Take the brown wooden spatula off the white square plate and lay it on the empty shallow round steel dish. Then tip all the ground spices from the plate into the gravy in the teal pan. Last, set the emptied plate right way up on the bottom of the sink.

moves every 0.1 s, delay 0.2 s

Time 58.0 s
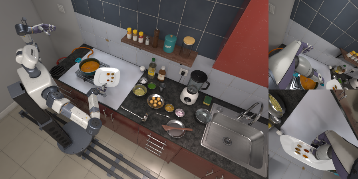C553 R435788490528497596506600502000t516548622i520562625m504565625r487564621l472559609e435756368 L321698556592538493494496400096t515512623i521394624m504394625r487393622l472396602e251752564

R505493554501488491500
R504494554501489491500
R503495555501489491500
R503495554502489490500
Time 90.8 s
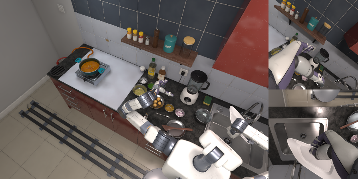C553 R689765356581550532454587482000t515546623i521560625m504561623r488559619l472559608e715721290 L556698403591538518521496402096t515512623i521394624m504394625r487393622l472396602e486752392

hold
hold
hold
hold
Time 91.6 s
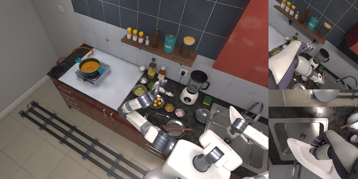C553 R689765356581550532453587482000t515546623i521560625m504561623r488559619l472559608e715721290 L556698403591538518521496402096t515512623i521394624m504394625r487393622l472396602e486752392

R499501500 L499502500
R499506500e500506500 L499507500e500507500
R499512499e500513500 L500513499e499512500
R500517499e500519500 L500518500e498517499
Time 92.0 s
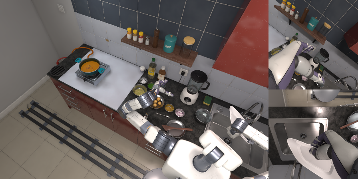C553 R689766356581550532453587483000t516546623i521560625m504561623r488559619l472559608e715722290 L556698403591538518521496402096t515512623i521394624m504394625r487393622l472396602e487754392

R500520500e500521500 L500522500e501522500
R500525500e500523500 L499526500e505528502
R499523500e500521500 L499523499e503524502
R499521499e500521500 L500522500e501522501
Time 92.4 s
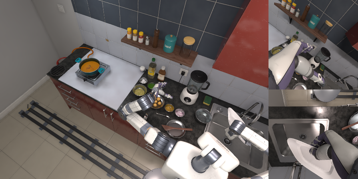C553 R689774356581550532454587483000t516546623i521560625m504561623r488559619l472559608e715731290 L556707403591538518521496402096t515512623i521394624m504394625r487393622l472396602e487763392

R499519499e500521500 L499521499e500521500
R499519499e500520500 L499520499e500520500
R499517500e500519500 L499518499e499518500
R499519500e500520500 L500520500e499519500
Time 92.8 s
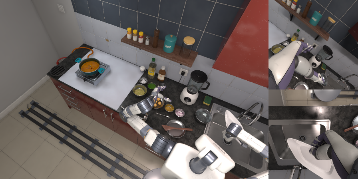C553 R689784356581550532454587482000t515546623i521560625m504561623r488559619l472559608e715740290 L556716403591538517521496402096t515512623i521394624m504394625r487393622l472396602e488772393

R500520500e500521500 L500521500e499521500
R500520499e500520500 L499520500e499520499
R500518499e500519500 L499519499e500519500
R499517499e500518500 L500518499e500518500
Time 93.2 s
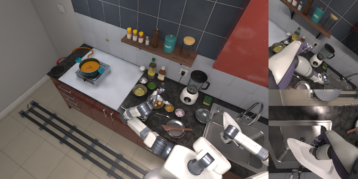C553 R689792356581550532454587482000t515546623i521560625m504561623r488559619l472559608e715749290 L556725403591538518521496402096t515512623i521394624m504394625r487393622l472396602e487781392

R499516500e500517500 L500518500e500517500
R499517500e500518500 L499518500e499518500
R499519500e500520500 L499520500e500520500
R500518500e500519500 L499519499e499519500
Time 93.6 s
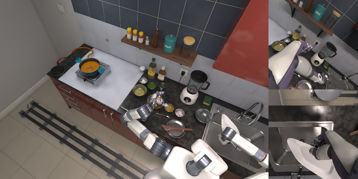C553 R689800356581550532454587483000t515546623i521560625m504561623r488559619l472559608e715756290 L556733403591538518521496402096t515512623i521394624m504394625r487393622l472396602e487789393

R500518500e500519500 L500519499e500519500
R500517499e500518500 L500518499e500518500
R499516499e500517500 L500517500e500517500
R499514499e500516500 L499515500e498515500
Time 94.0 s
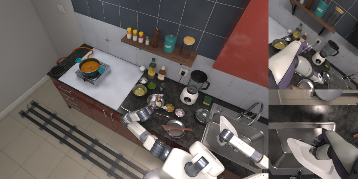C553 R689808356581550532454587482000t515546623i521560625m504561623r488559619l472559608e715765290 L556741403591538518521496402096t515512623i521394624m504394625r487393622l472396602e487797392

R499510500e499514500 L499511500e495510498
hold
hold
hold
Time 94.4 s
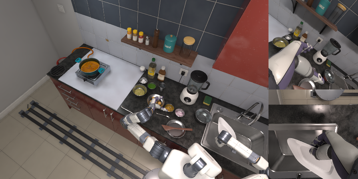C553 R689814356581550532453587482000t515546623i521560625m504561623r488559619l472559608e715770290 L556747403591538518521496402096t515512623i521394624m504394625r487393622l472396602e486801392

hold
hold
hold
hold
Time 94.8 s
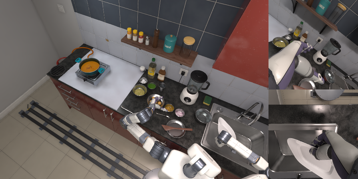C553 R689814356581550532454587482000t515546623i521560625m504561623r488559619l472559608e715770290 L556746403591538518521496402096t515512623i521394624m504394625r487393622l472396602e486801392

hold
hold
hold
R505502501500503499500
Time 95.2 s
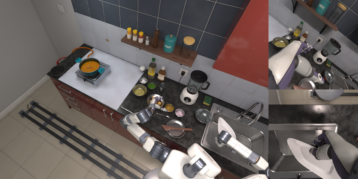C553 R689814356581550532454587482000t515546623i521560625m504561623r488559619l472559608e715770290 L556746403591538518521496402096t515512623i521394624m504394625r487393622l472396602e486801392

R511504503498507499500
R517508506496511499500
R522510509495514498500e495497511
R526511510494516498500e493492513
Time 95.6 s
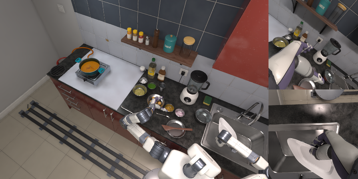C553 R692815357583550525453586483000t516546623i521560625m504561623r488559619l472559608e714771292 L556746403591538518521496402096t515512623i521394624m504394625r487393622l472396602e486801392

R528511511494517498500e493493514
R528512510493517498500e491493518
R529513511493517498500t505529484m501490495e490496520
R529516511493517498500 L500501500
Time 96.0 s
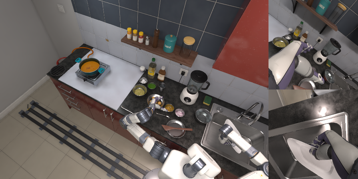C553 R704821360587550499450586485000t516546623i521560625m504561623r488559619l472559608e711768299 L556746403591538518521496402096t515512623i521394624m504394625r487393622l472396602e486801392

R529521511494517498500
R524532511495514498500
R519542510496510498500
R512549508498505498500
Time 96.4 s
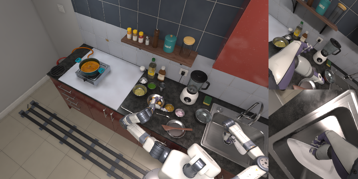C553 R716829363583548472448585489000t515546623i521560625m505561623r488559619l472559608e708773308 L556747403591538518521496402096t515512623i521394624m504394625r487393622l472396602e486801392

R506549507e493525514
R502546505e493521512
R501540504
R500532503
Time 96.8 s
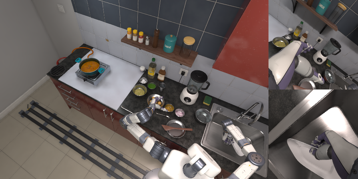C553 R721849367582546464448585489000t515546623i521559625m505561623r488560619l472559608e704784314 L556747403591538518521496402096t515512623i521394624m504394625r487393622l472396602e486801392

R500525501
R499521501
R499519500501500500500
R498518500503501500500
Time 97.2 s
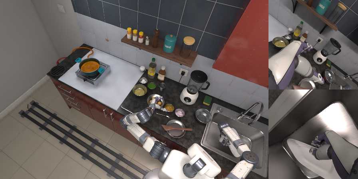C553 R722863367582546465448585489000t515546623i521560625m505561623r488560619l472559608e702791316 L556747403591538518521496402096t515512623i521394624m504394625r487393622l472396602e486801392

R498516501504502501500
R498515501505502502500
R498514501506502502500
R497514500507502503500
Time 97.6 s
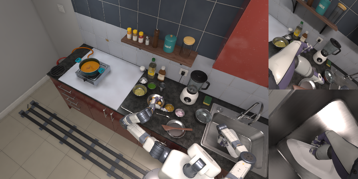C553 R721870368580548465446584493000t515547623i521560625m505561623r488560619l472559608e702796316 L556747403591538518521496402096t515512623i521394624m504394625r487393622l472396602e486801392

R497514501506502503500t506526486i499490497m500492497r500495498
R498512501506502503500t504518492i500494499m499494498r500496498
R499512500504502503500t503510496i500496499m500496499r500498499
R499509500503502502500t501503499i500498499m500498499r500499500
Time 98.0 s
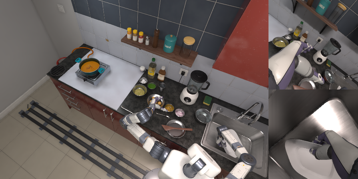C553 R720877368577554467443582501000t515547623i521560625m505561623r488560619l472559609e703799314 L556747403591538518521496402096t515512623i521394624m504394625r487393622l472396602e486801392

R498508500503502502500t500500499i500500499m501500499r500501500
R498508500504502502500t500498500i500502500m500503500r500503500l500503500
R499508500504501502500t500501499i500501500m500501500r500501500l500501500
R500507500503501502500t500500499i500502500m500502500r500502500l500502500
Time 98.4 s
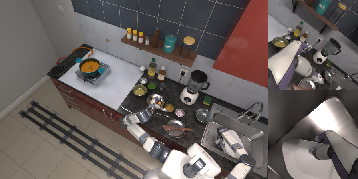C553 R719881369574558467440580507001t515544623i521561625m505561623r487560619l472559609e704801312 L556747403591538518521496402096t515512623i521394624m504394625r487393622l472396602e486801392

R499506500503501502500t500487500i500509500m500510501r500509501l500506500
R499504500t500479500i500508500r500510502l500509500
R500502500t500477500m499506501r500506502l500510501
Rt500489500m499502501r500501501l500510500
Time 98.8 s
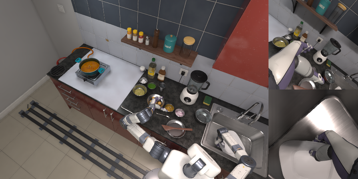C553 R718884369573561469439578511015t515537623i521567625m505567624r487567620l472565609e704802311 L556747403591538518521496402096t515512623i521394624m504394625r487393622l472396602e486801392

Rt500498501m499502502l501508500
hold
Rm499503502
Rl501500500
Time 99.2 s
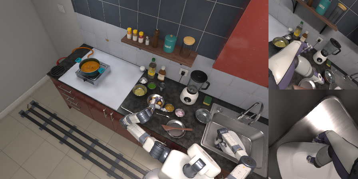C553 R718884369573561469439578511032t515522624i521570625m504568625r487570621l472577609e704802311 L556747403591538518521496402096t515512623i521394624m504394625r487393622l472396602e486801392

R499500500501501501500m499504501l501498500
R494500499502501503500m500504501l501497500
R488500499503501505500m500505501l501497500
R485499498503501506500l500496500
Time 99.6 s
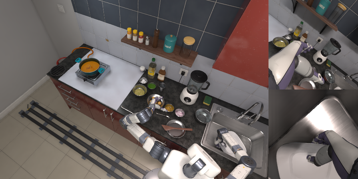C553 R718884369572562469438577512031t515523625i521570625m504569625r487570621l473578609e705802310 L556747403591538518521496402096t515512623i521394624m504394625r487393622l472396602e486801392

R484499498504501506500
R484499498504501506500l499497500
R484499498503501506500m500501500
R485498498503501506500m500498499l499499500
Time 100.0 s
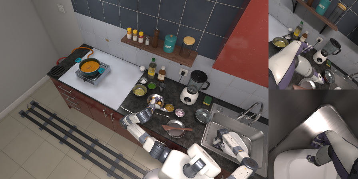C553 R712884368566570472432571517033t515523625i521570625m504573626r487570621l474574609e707802307 L556747403591538518521496402096t515512623i521394624m504394625r487393622l472396602e486801392

R485495499503501506500m500497499
R486487501502501504500
R488479502501500502500r500501500l500501500
R489471502
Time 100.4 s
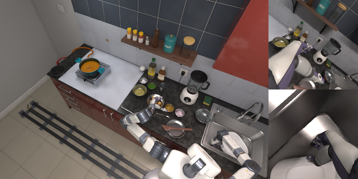C553 R705883368560576474426565521032t515523625i521570625m504571625r487570621l472572609e708802304 L556747403591538518521496402096t515512623i521394624m504394625r487393622l472396602e486801392

R490464502501499501500t500497500i500503500m500503500r500504500l500504500
R492456502501497501500r500503500l500503500e506477495
R495450500502495501500t500494500i500507500m500506500r500506500l500506500e507473493
R496446499502494501500t500495500e507472491
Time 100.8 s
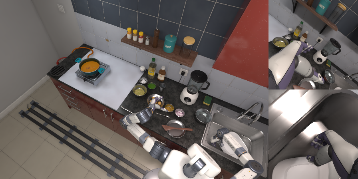C553 R700870369559577476425563521035t515522625i521571625m504572625r487573621l472575609e710795303 L556747403591538518521496402096t515512623i521394624m504394625r487393622l472396602e486801392

R496445499502494502500t500493500i500507500m500507500r500507500l500507500
R496443499502494502500
R496444499502493502500t500493500i500506500m500506500r500506500l500506500
R497450499502494501500m500504500r500504500
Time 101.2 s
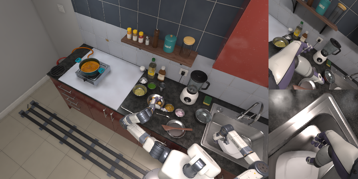C553 R698847369559579484422561516049t515515625i521579625m504579625r487579621l472582609e713784299 L556747403591538518521496402096t515512623i521394624m504394625r487393622l472396602e486801392

R498455499502495501500t500495500i500504500m500504500r500504500l501502500e500478497
R498467499501496501500l500501500
R499478500501497501500i500502500l500502500
R500490500
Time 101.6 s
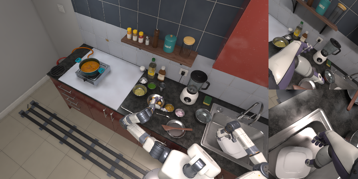C553 R697826369558581492420559511060t515509625i521584625m504584625r487585621l473586609e713775297 L556747403591538518521496402096t515512623i521394624m504394625r487393622l472396602e486801392

hold
hold
hold
hold
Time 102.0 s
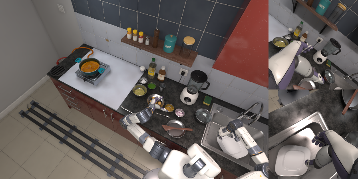C553 R697822369558581494419558510062t515508625i521586625m504585625r487586621l472589609e713775296 L556747403591538518521496402096t515512623i521394624m504394625r487393622l472396602e486801392

hold
R499501501
hold
hold
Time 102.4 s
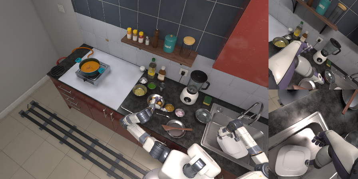C553 R697822369558581493419558510062t515508625i521586625m504585625r487586621l472588609e713775297 L556747403591538518521496402096t515512623i521394624m504394625r487393622l472396602e486801392

hold
hold
hold
hold
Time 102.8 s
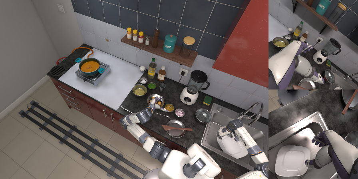C553 R697822369558581493419558510062t515508625i521586625m504585625r487586621l472588609e713775297 L556747403591538518521496402096t515512623i521394624m504394625r487393622l472396602e486801392

hold
hold
hold
hold
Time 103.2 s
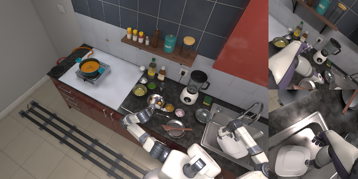C553 R697822369558581493419558510062t515508625i521586625m504585625r487586621l472588609e713775297 L556747403591538518521496402096t515512623i521394624m504394625r487393622l472396602e486801392

hold
hold
hold
hold
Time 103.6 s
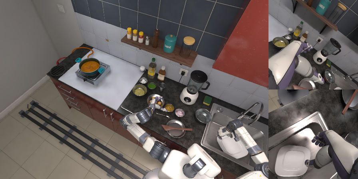C553 R697822369558581493419558510062t515508625i521586625m504585625r487586621l472588609e713775297 L556747403591538518521496402096t515512623i521394624m504394625r487393622l472396602e486801392

hold
hold
hold
hold
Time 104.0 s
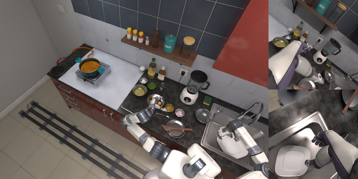C553 R697822369558581493419558510062t515508625i521586625m504585625r487586621l472588609e713775297 L556747403591538518521496402096t515512623i521394624m504394625r487393622l472396602e486801392

hold
hold
hold
hold
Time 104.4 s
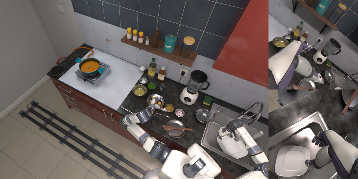C553 R697822369558581493419558510062t515508625i521586625m504585625r487586621l472588609e713775297 L556747403591538518521496402096t515512623i521394624m504394625r487393622l472396602e486801392

hold
hold
hold
hold
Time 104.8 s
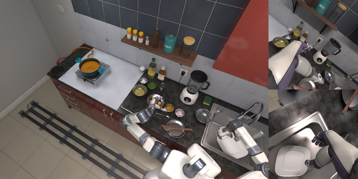C553 R697822369558581493419558510062t515508625i521586625m504585625r487586621l472588609e713775297 L556747403591538518521496402096t515512623i521394624m504394625r487393622l472396602e486801392

hold
hold
hold
hold
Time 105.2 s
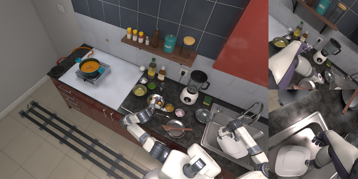C553 R697822369558581493419558510062t515508625i521586625m504585625r487586621l472588609e713775297 L556747403591538518521496402096t515512623i521394624m504394625r487393622l472396602e486801392

hold
hold
hold
hold
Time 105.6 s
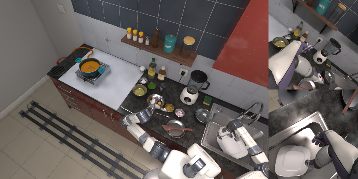C553 R697822369558581493419558510062t515508625i521586625m504585625r487586621l472588609e713775297 L556747403591538518521496402096t515512623i521394624m504394625r487393622l472396602e486801392

hold
hold
hold
hold
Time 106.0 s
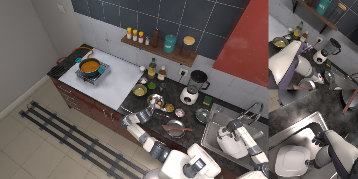C553 R697822369558581493419558510062t515508625i521586625m504585625r487586621l472588609e713775297 L556747403591538518521496402096t515512623i521394624m504394625r487393622l472396602e486801392

hold
hold
hold
hold
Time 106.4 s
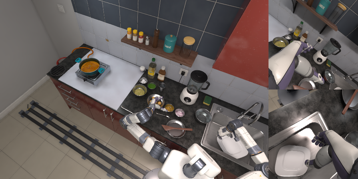C553 R697822369558581493419558510062t515508625i521586625m504585625r487586621l472588609e713775297 L556747403591538518521496402096t515512623i521394624m504394625r487393622l472396602e486801392

hold
hold
hold
hold
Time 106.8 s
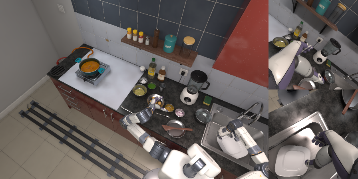C553 R697822369558581493419558510062t515508625i521586625m504585625r487586621l472588609e713775297 L556747403591538518521496402096t515512623i521394624m504394625r487393622l472396602e486801392

hold
hold
hold
hold
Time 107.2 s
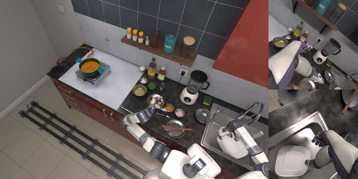C553 R697822369558581493419558510062t515508625i521586625m504585625r487586621l472588609e713775297 L556747403591538518521496402096t515512623i521394624m504394625r487393622l472396602e486801392

hold
hold
hold
hold
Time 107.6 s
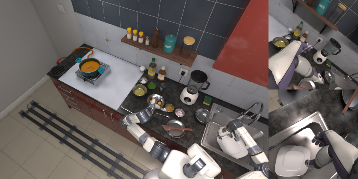C553 R697822369558581493419558510062t515508625i521586625m504585625r487586621l472588609e713775297 L556747403591538518521496402096t515512623i521394624m504394625r487393622l472396602e486801392

hold
hold
hold
hold
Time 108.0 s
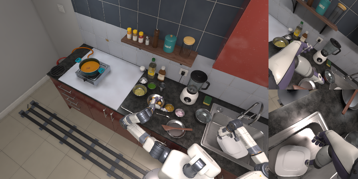C553 R697822369558581493419558510062t515508625i521586625m504585625r487586621l472588609e713775297 L556747403591538518521496402096t515512623i521394624m504394625r487393622l472396602e486801392

hold
hold
hold
hold
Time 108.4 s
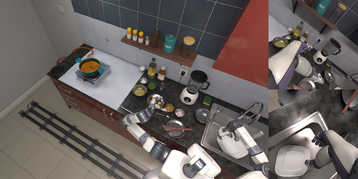C553 R697822369558581493419558510062t515508625i521586625m504585625r487586621l472588609e713775297 L556747403591538518521496402096t515512623i521394624m504394625r487393622l472396602e486801392

hold
hold
hold
hold
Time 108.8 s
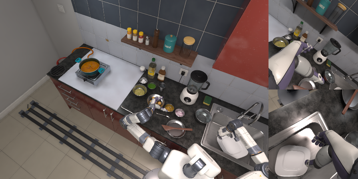C553 R697822369558581493419558510062t515508625i521586625m504585625r487586621l472588609e713775297 L556747403591538518521496402096t515512623i521394624m504394625r487393622l472396602e486801392

hold
hold
hold
hold
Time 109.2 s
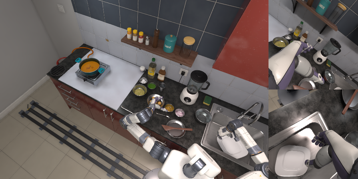C553 R697822369558581493419558510062t515508625i521586625m504585625r487586621l472588609e713775297 L556747403591538518521496402096t515512623i521394624m504394625r487393622l472396602e486801392

hold
hold
hold
hold
